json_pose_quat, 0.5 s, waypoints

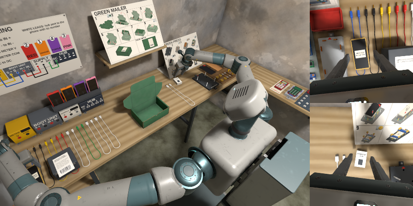R 762 -399 82, 37 -7 -93, -18 -98 1, 63. L 613 756 74, 22 0 -98, 5 -100 1, 85. Base. Camera -53 494 951, 55 -44 -71, -61 -79 2
{"right": {"position": [0.762, -0.399, 0.082], "rotation": [0.020, 0.978, -0.087, 0.191], "gripper": 0.063}, "left": {"position": [0.613, 0.756, 0.074], "rotation": [0.002, 0.994, 0.027, 0.108], "gripper": 0.085}, "base": [0.000, 0.000, 0.000]}

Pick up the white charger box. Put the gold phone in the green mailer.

{"right": {"position": [0.761, -0.399, 0.083]}, "left": {"position": [0.614, 0.759, 0.065], "rotation": [-0.003, 0.994, 0.027, 0.104]}}
